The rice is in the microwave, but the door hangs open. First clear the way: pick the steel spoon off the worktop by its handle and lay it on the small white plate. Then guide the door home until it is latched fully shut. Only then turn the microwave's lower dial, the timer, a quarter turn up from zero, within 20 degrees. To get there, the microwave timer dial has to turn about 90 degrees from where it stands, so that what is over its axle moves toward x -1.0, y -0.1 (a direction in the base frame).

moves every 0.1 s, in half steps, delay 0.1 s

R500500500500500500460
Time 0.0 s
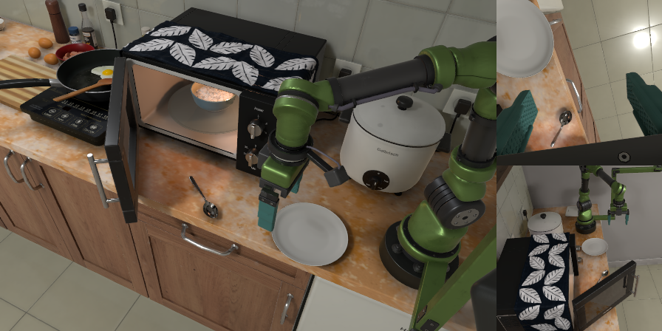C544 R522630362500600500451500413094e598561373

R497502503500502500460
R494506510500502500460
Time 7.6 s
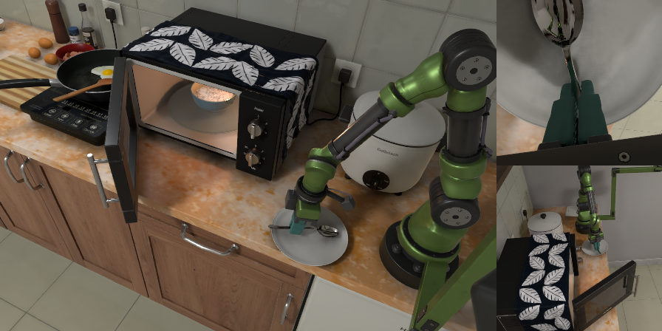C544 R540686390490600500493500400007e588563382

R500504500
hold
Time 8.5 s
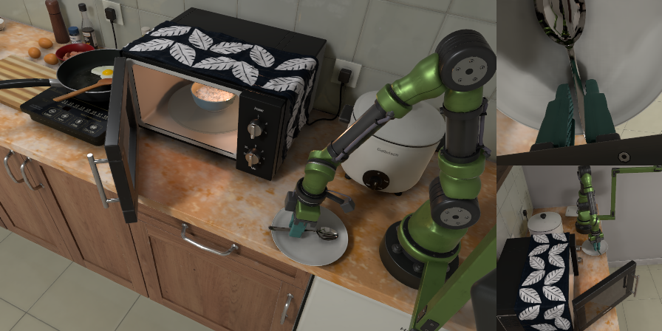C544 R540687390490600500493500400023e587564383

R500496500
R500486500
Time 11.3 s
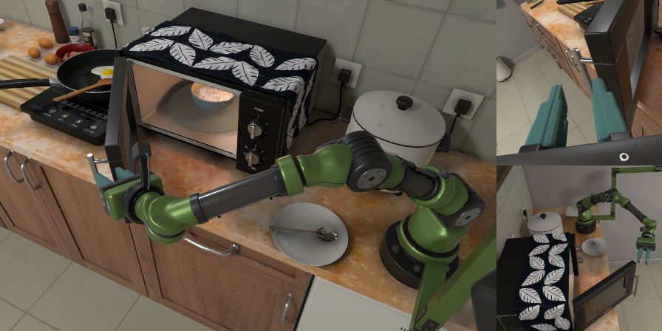C544 R437632379435532569575511565028e548597357

R460492533514492497500
R473496537
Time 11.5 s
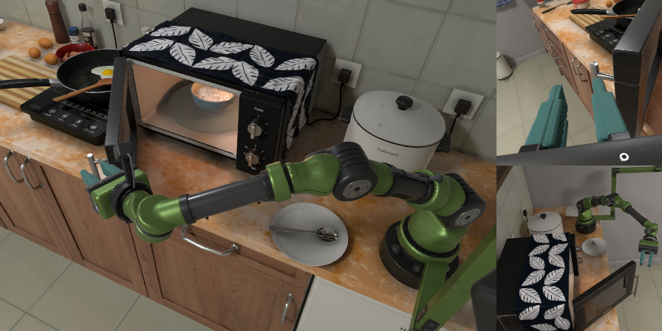C544 R431631382432527569571502570028e545602358

R482500530500498500500
R490502521
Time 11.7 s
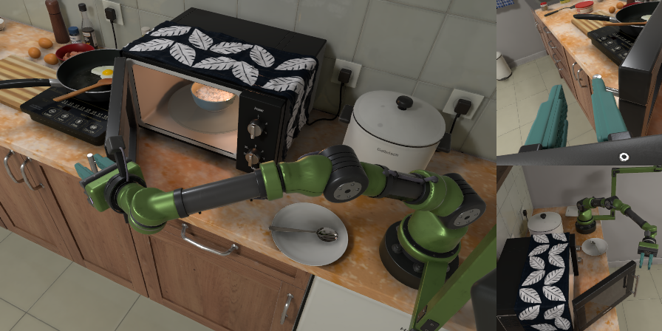C544 R428630386432526568571500571028e543605360

R494500510
R497500505
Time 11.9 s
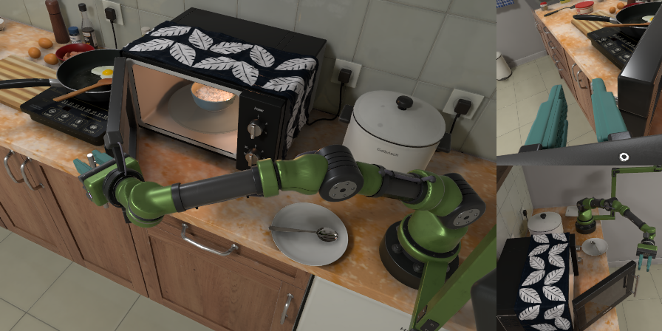C544 R427630388431526568570500571028e542606361

hold
hold
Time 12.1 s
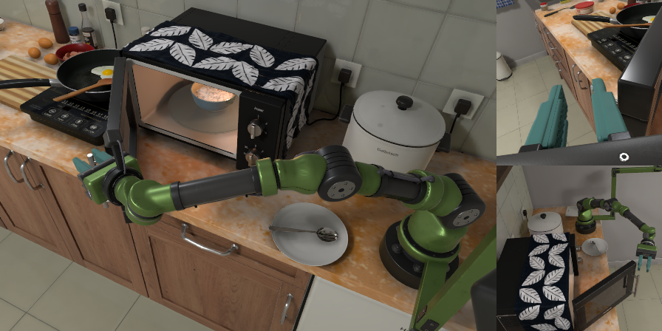C544 R426630389431526568570500571028e542607362

hold
R504500501
R507500503
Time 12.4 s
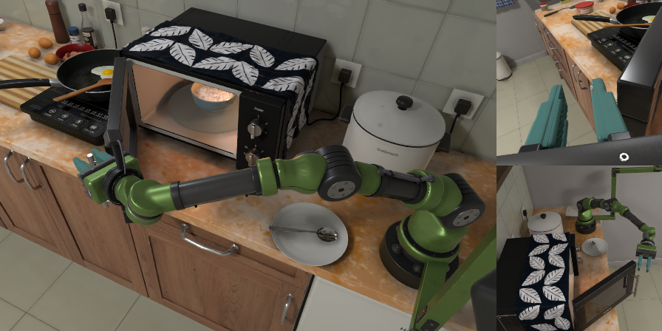C544 R426630389431526568570500571028e542607362

R516500507500502500500
R527500513500508500500
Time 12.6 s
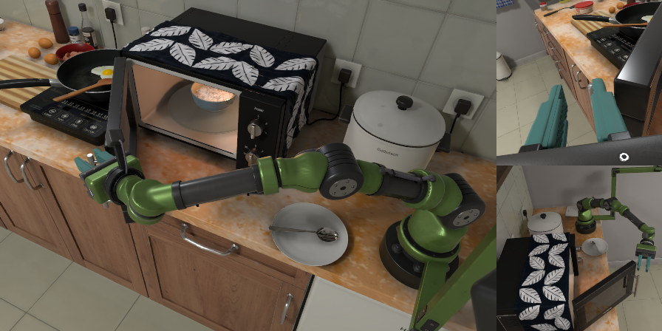C544 R427630389431526568570500571028e543605362

R541500520500516500500
R555500527500522500500
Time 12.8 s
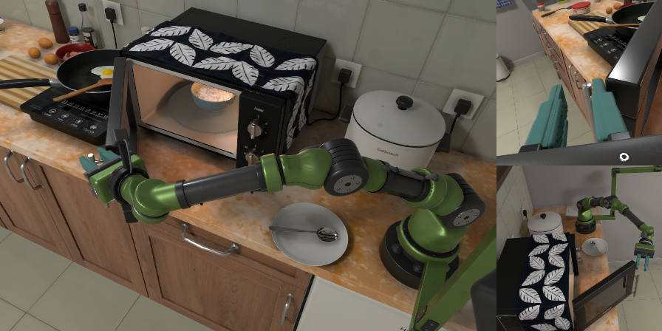C544 R430630390433526569572500570028e544602361

R566500533500530500500
R573500533500534500500
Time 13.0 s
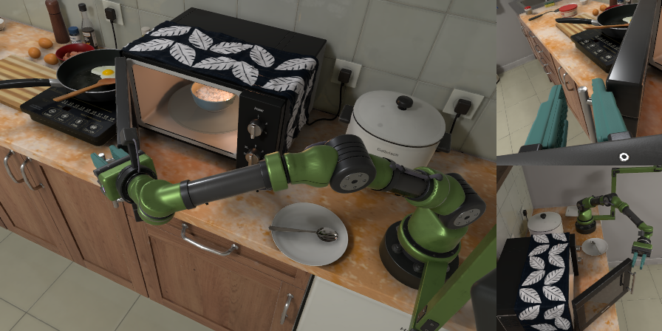C544 R436630393439526575577500564028e546599360

R576500539500538500500
R574500541500538500500
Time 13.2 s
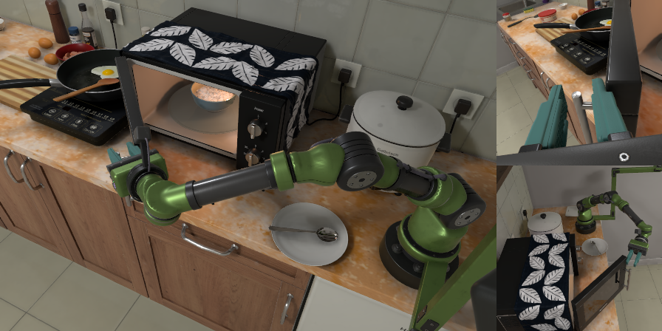C544 R444630397448525582585500553028e548597359

R571500546500538498500
R570500548500538498500
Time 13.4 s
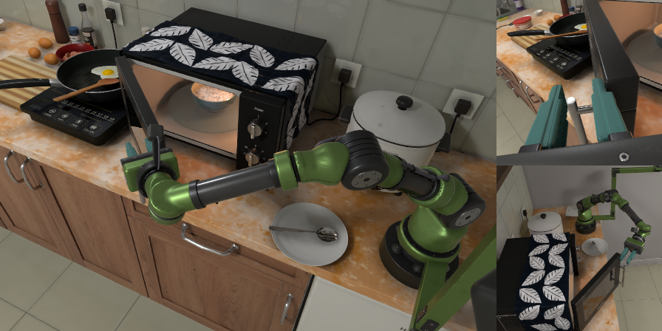C544 R452630401460525588591500541028e549595358

R567500553500538500500
R563502556500538500500
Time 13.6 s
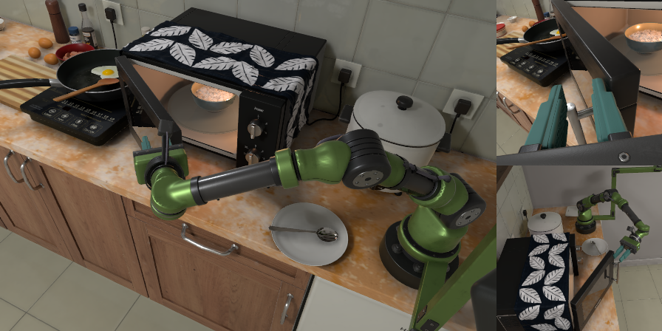C544 R459630406473526593596500528028e550595358

R560500561500538500500
R559500563500538500500
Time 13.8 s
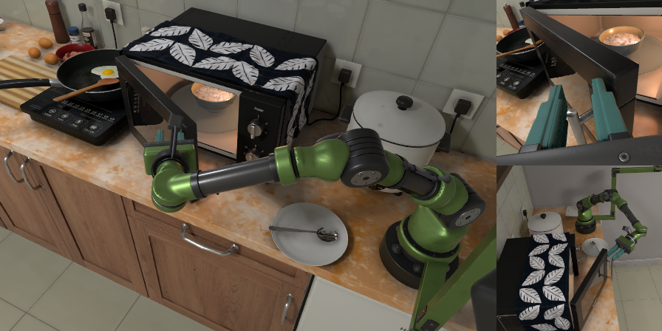C544 R466630413487526596599500514028e549595359

R555500564500536500500
R550500561500534500500
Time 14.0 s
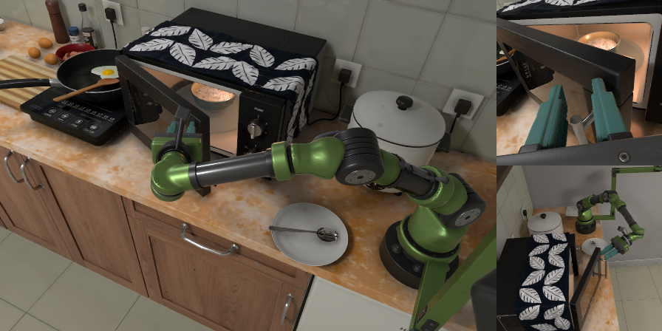C544 R473630419501526597600500499028e548596361

R543500558500532500500
R536500554500528500500
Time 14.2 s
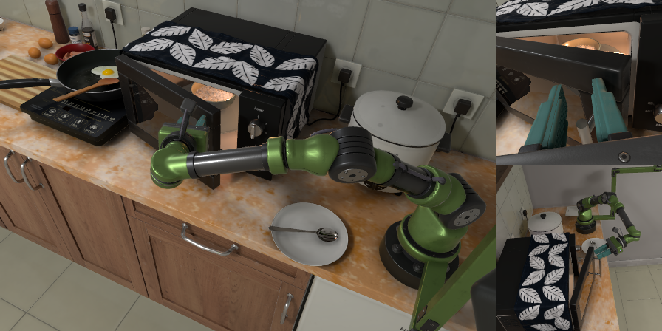C544 R478630426513526596599500487028e546598363

R531500549500524500500
R526500544500520500500
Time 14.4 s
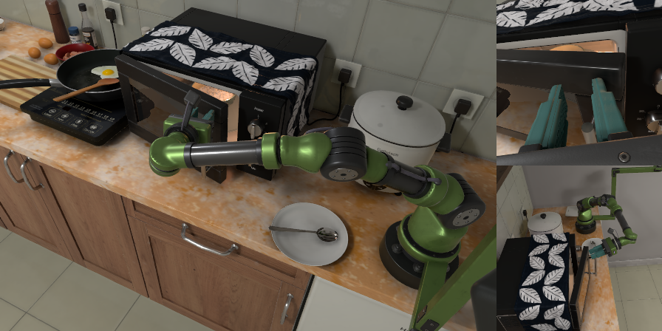C544 R482630432523526594597500476028e544600366

R523500538500518500500
R520500535500514500500
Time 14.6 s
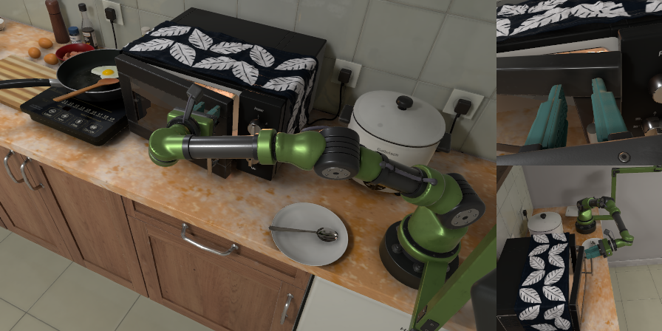C544 R485630437531526592595500468028e543602369

R515500532500510500500
R514500528500506500500
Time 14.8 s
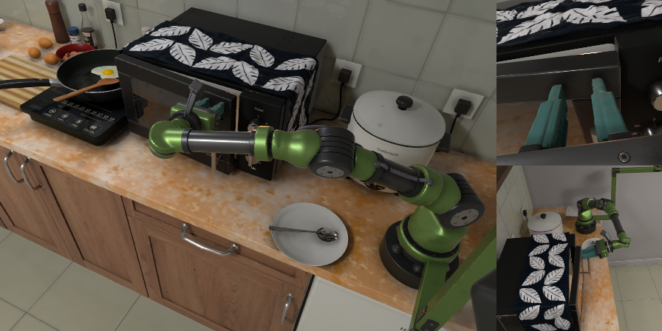C544 R488630441536526590593500463028e542604372

R511500524500504500500
R511500520
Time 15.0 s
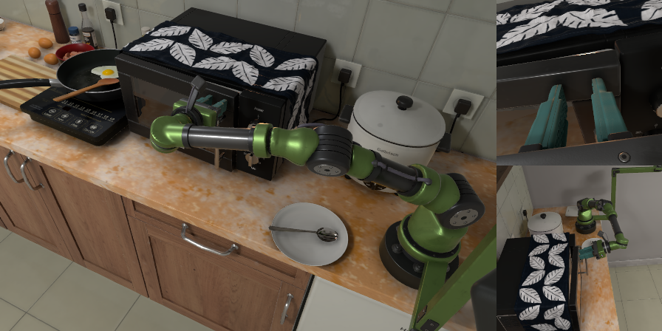C544 R489630444538526589592500460028e542605374

R509500521e505488515
R509500521
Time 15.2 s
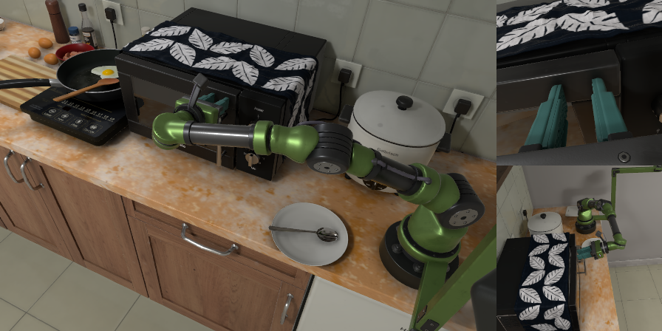C544 R490630446539526588591500459028e542604375

R508500517
R509500523
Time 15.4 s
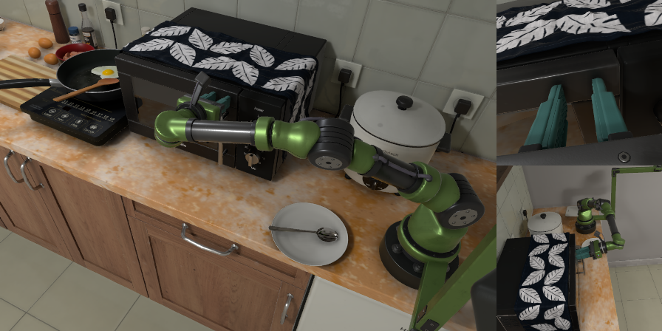C544 R491630447539526588591500460028e542603376

R509500525
R512500526
hold
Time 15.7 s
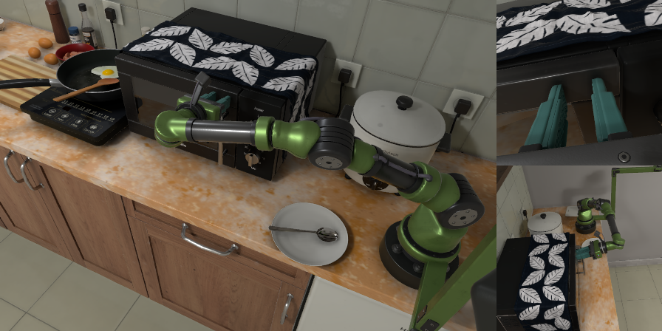C544 R491630447539526588592500460028e542603376

hold
R510500518502500500530
R508500509
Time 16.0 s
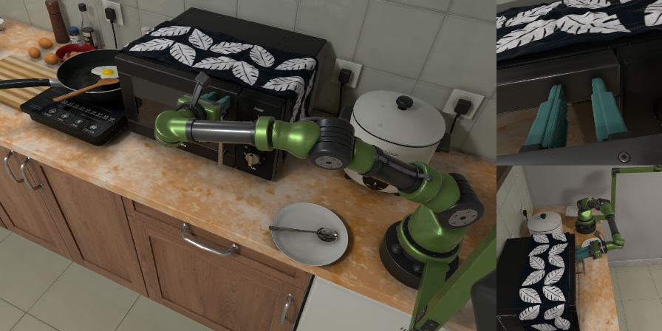C544 R491630447539526588591500460028e542603376

R504500489
R501502467
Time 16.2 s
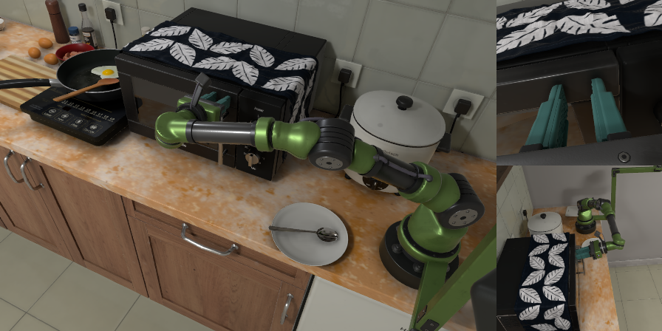C544 R491630447539525588591500459028e542603376

R502506442
R510514432502500498500
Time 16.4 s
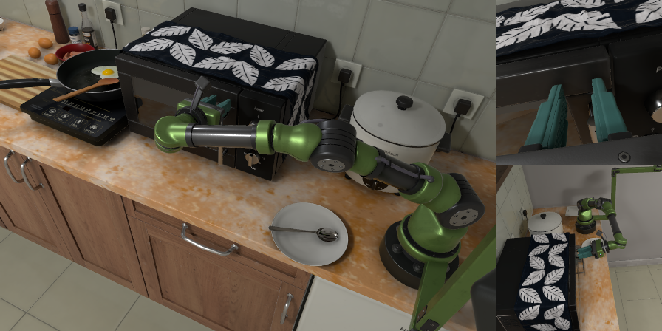C544 R491631443539525588591500459028e543602374

R525526435505500497500
R539538443509500496500
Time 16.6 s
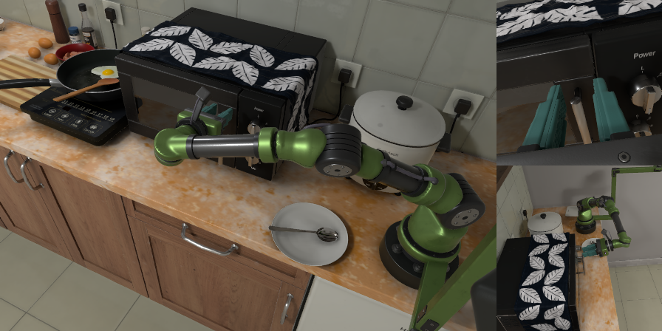C544 R493633435539524589592500460038e544601369

R546554455511500496500
R548566467513500495500
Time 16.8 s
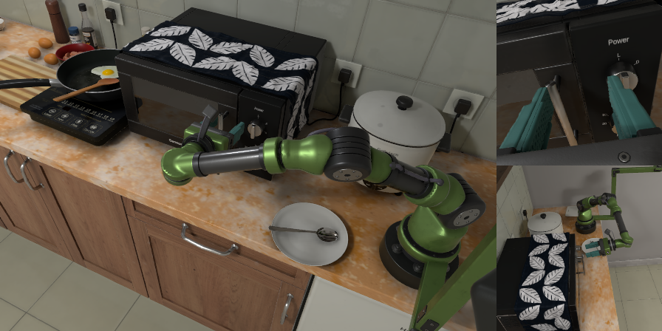C544 R498637429539520590592500460058e546598364

R542578479515502493500
R532584487517502492500
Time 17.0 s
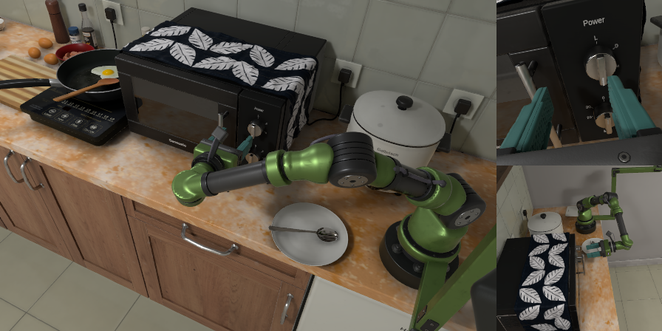C544 R503645426539514591592500460058e547598361

R527582500515500493500
R523574511513500493500
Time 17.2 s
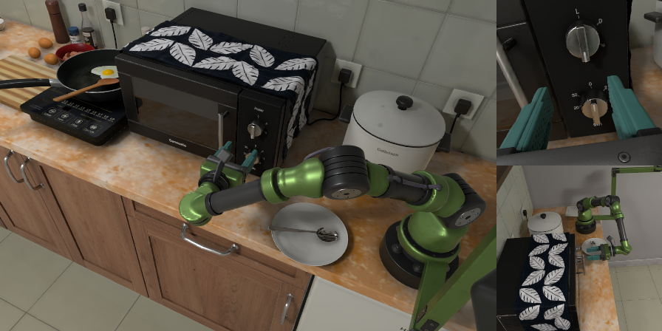C544 R506654425540507591592500460058e545603358

R521558520509500496500e483536514
R518540527506500499500
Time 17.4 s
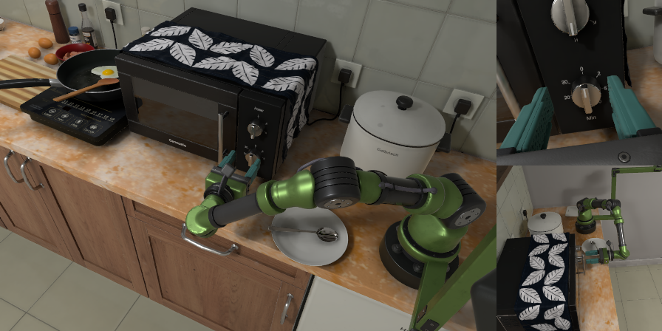C544 R508662427540501592592500460058e542609358

R517522533
R515512533
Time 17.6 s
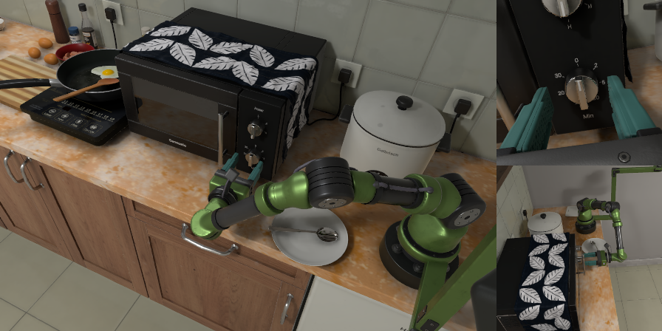C544 R510665429540500592592500460058e541611360

R512504528
R511500522
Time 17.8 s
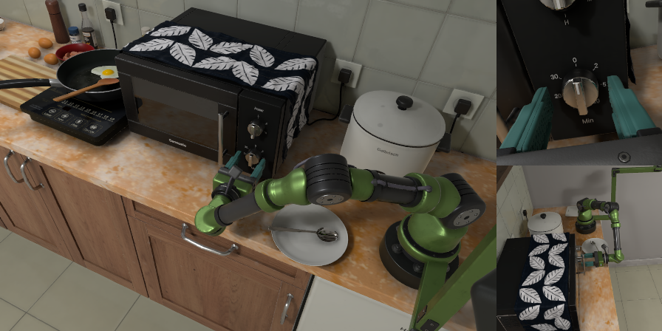C544 R512667434540500592592501460058e540611362

R508500517
R504500509
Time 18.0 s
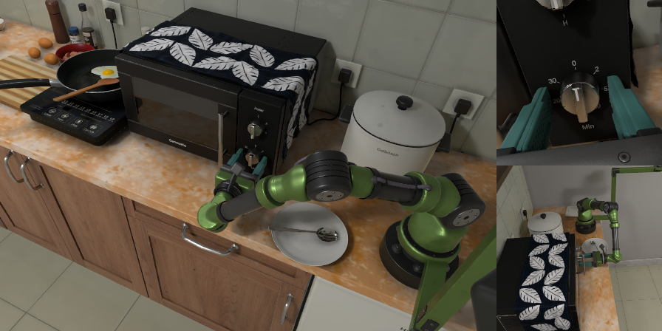C544 R513666436540500592592501460058e540610363

R501500504
hold
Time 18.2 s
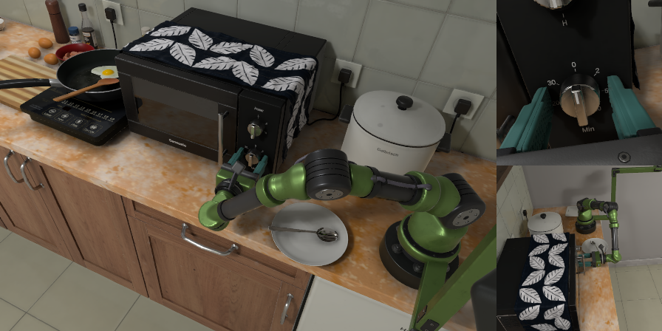C544 R514667437540500592592500460058e540610364

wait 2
R500500500500500498471
hold
